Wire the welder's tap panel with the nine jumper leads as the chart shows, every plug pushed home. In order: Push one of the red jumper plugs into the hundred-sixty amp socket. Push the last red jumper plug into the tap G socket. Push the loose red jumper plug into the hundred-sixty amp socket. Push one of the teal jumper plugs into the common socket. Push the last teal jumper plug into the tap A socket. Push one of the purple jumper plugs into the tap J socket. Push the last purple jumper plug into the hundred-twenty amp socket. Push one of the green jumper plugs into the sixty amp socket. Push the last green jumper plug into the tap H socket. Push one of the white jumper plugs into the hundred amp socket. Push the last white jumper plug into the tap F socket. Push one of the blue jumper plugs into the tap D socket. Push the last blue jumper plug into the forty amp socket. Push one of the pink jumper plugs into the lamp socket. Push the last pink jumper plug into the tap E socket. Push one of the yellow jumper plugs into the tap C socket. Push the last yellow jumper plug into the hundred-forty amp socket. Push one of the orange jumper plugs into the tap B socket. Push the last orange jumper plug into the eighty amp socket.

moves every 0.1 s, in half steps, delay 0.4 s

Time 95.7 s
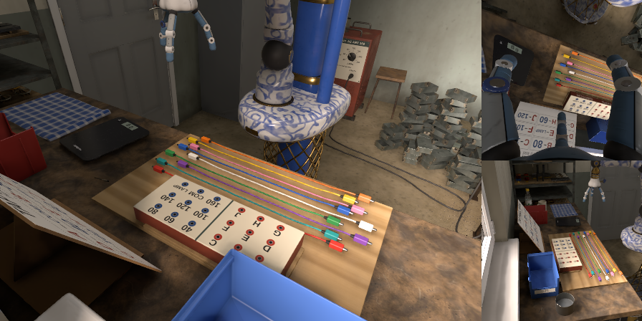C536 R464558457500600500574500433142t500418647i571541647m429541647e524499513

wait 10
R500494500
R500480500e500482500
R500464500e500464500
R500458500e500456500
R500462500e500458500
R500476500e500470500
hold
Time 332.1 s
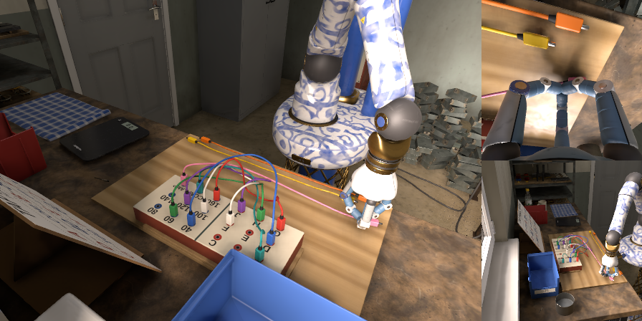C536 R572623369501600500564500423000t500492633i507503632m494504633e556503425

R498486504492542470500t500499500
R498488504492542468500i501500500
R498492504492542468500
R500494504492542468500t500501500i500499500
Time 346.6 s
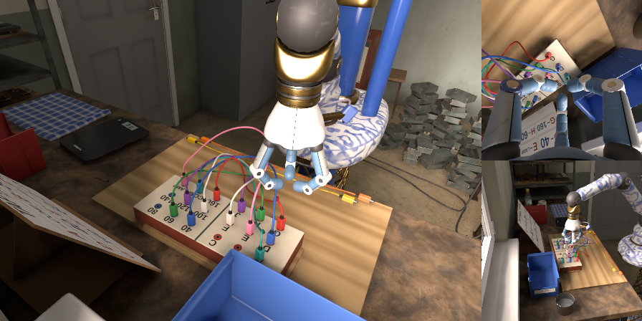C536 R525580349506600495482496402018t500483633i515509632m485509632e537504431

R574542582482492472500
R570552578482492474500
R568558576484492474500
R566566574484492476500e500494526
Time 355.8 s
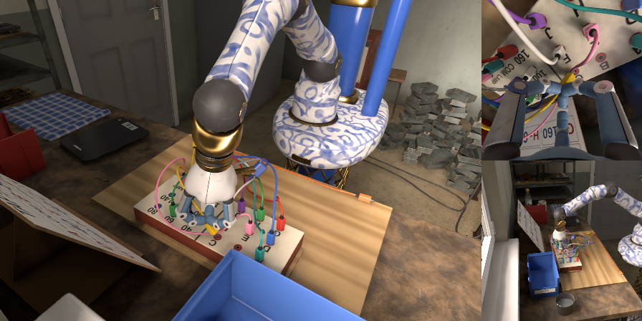C536 R488610352490599507488506401001t500492633i505504630m492507633e522521420

R518500488496500492500
R516502490496500492500
R514504492496498492500
R510508494
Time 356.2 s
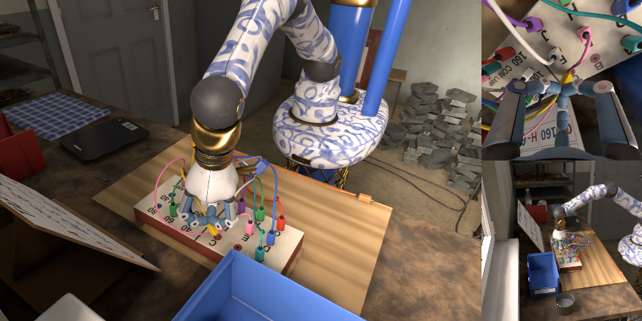C536 R490608351494600504488503401001t500491633i505504631m492506633e522521421

R506514496498500498500
R504518498
R502520500
R502524500
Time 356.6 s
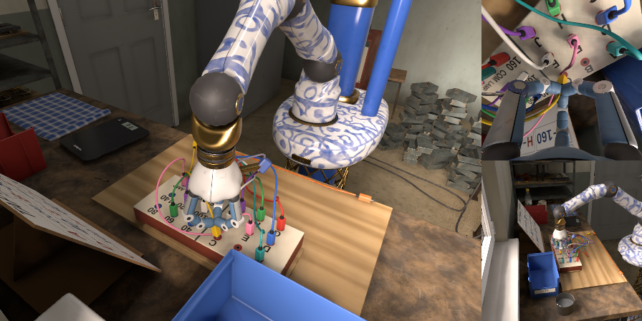C536 R493608349499600501488501401001t500491633i505503631m492507633e521521421

R502526500
R502526500
hold
R500522502
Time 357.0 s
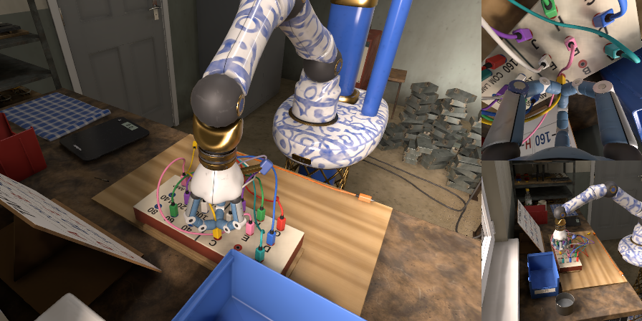C536 R493609348499600500488500401002t500491633i505504631m491507633e521521421

hold
hold
R500510502t500509495i490493493m513490491
R500504500t500513491i485490487m518487485
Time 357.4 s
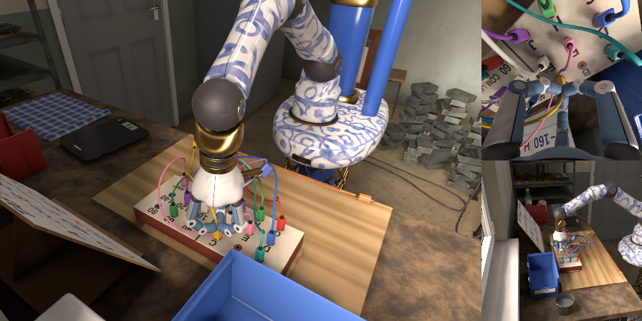C536 R493610348499600500488499401003t500492632i506505631m491507632e521522421

R500500500t500514490i484490486m519486483
R500498502t500514489i484490485
R500494502
R500490500e494500506
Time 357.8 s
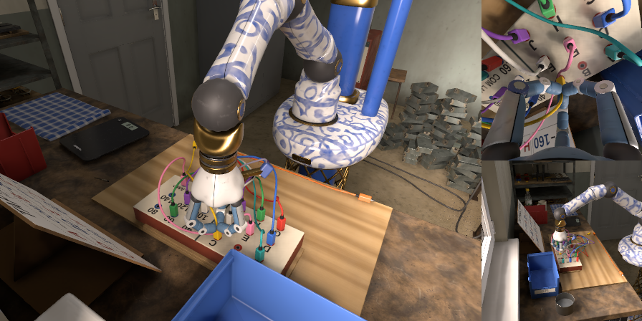C536 R493610348499600500488500401003t500492632i506505631m491508633e521522421

R500484500t500512491i488492489m516489486
R500476498502500500500m516489486
R500468490512500500500t500514490i486492487m517489484
R500472480526500498500t500513490i487492488m516489485
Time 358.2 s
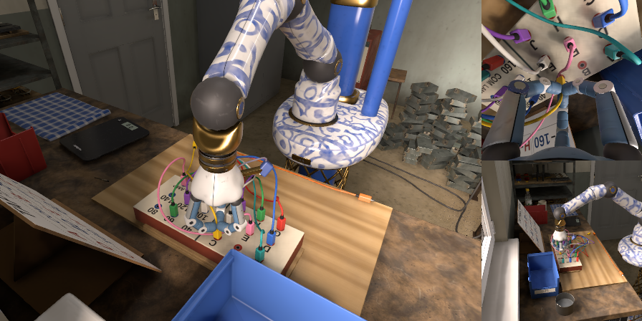C536 R493609348500600500488500401002t500492633i506504631m491507633e520522421

R498478472532500498500i486492487m517488484
R500484476528500500500t500516487i483490484m520487481
R504494488518500500500
hold
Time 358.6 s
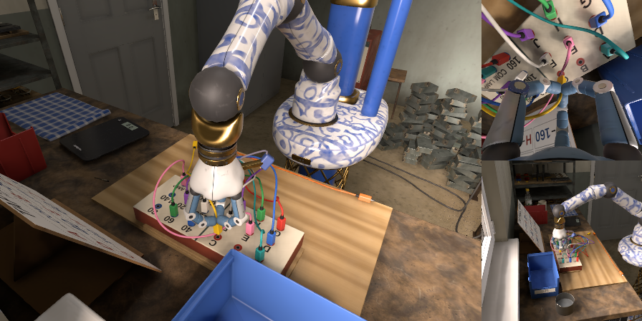C536 R493604347500600506488506401001t500492633i506503631m491507634e521528416

R502502502
Rt500513490i486492488m517489485
Rt500512491i488493490m515490487
hold
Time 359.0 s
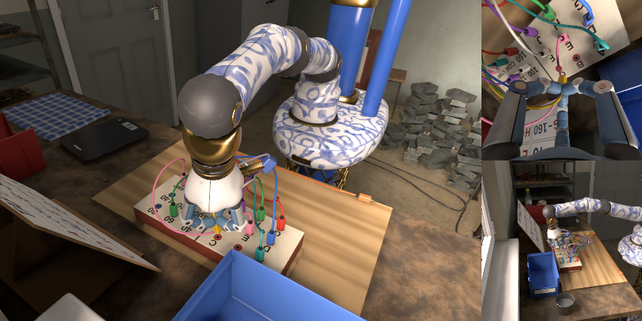C536 R493601343501597523488523403001t500492633i506503631m492506634e525547404

hold
hold
hold
R496506504490500500500
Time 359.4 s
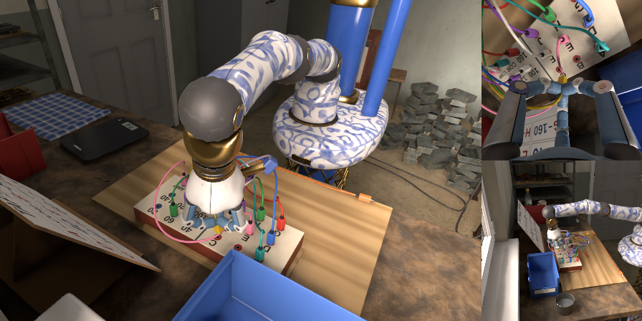C536 R493601344501597523488523403001t500492634i506503632m492507634e525547403

R496514510480500502500
R500514518474500502500i487492489m516489486
R500516516470500500500t500514489i485491487m518488484
R500516512476498500500t500515488i484491485m519487482
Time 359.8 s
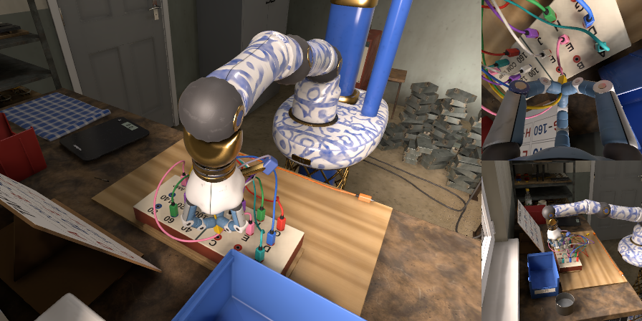C536 R493602343501598521488521403001t500492633i506503632m492507634e524542406

R498510508488500500500t500516487i483490484m520487481
R498506506
R498504512t500514489i484491486m519488483
R498500516t500512491i488493490m515489487
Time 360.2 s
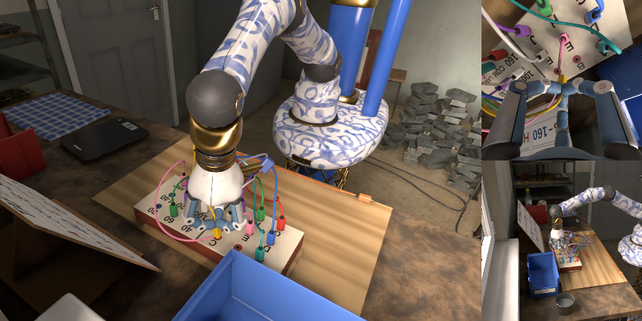C536 R493605346500600502489502401001t500492634i506503632m492506634e521524419

R500500516
R500500512
R498502506
R496506500
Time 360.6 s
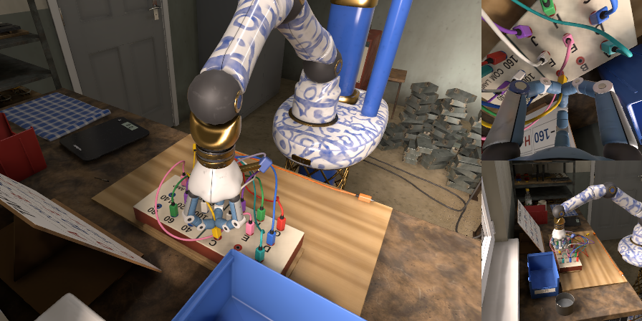C536 R492606348500600501488500401001t500492634i506503632m492506634e520521422

R494510498
R498508498
R504506498t500513489i486492487m517489484
R508506498t500515488i484491486m519488482
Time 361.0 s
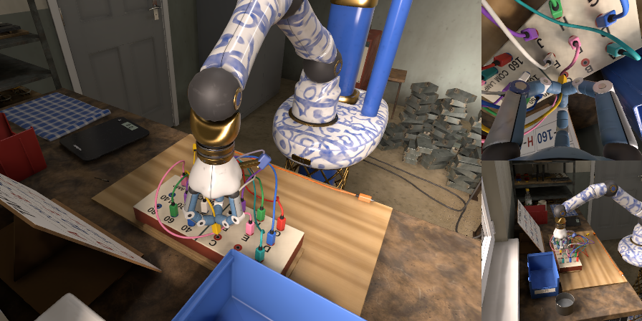C536 R492607350500600501488500401001t500492634i506503632m492506634e520521423

R510506498t500516487i483490484m521487480
R508506498
hold
hold
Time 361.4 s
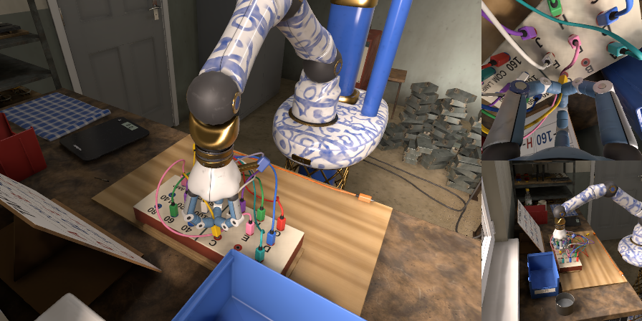C536 R493608349500600500488500401001t500492634i506504632m491506634e520521422

R506508498
R510508496
R508510496
R504514498
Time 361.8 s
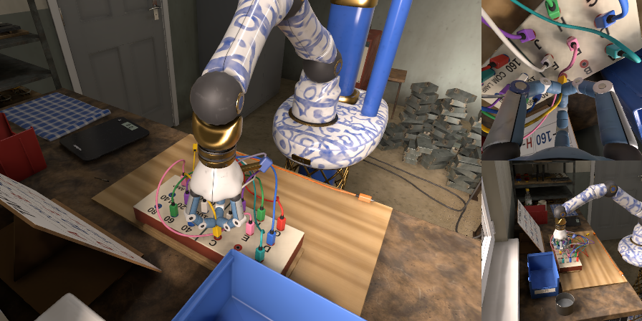C536 R493608349499600500488500401001t500492634i506504632m491506634e520521422

R502518500
R504522500
R504526500
R502524500
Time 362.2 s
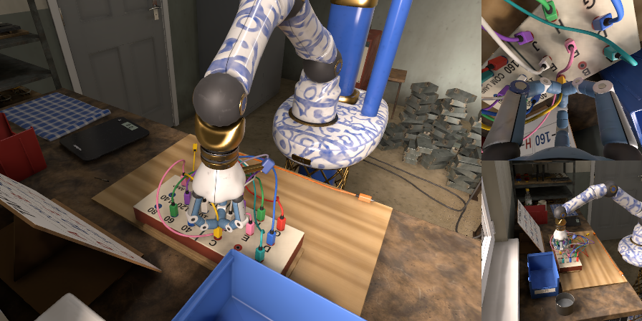C536 R494608349499600500488500401001t500492634i506504632m491507634e521521422

R502522500
hold
hold
R504522500
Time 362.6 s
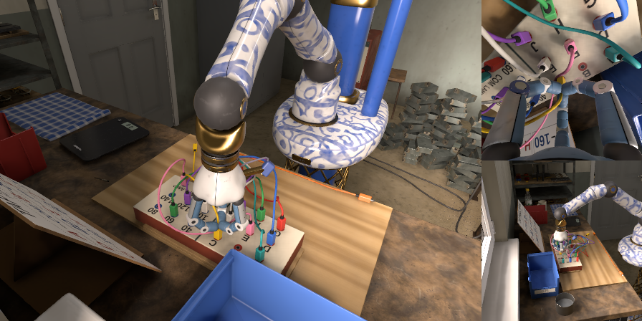C536 R494609349499600500488500401002t500492633i506504632m491507634e521521421

R504520500t500515488i483490485m520487482
R504508500t500508492i490494491m513491488
R504500500t500498497i501500498m502497496
R504498500t500492500i508504501m495501499
R502494500t500491500i510506501m494502499
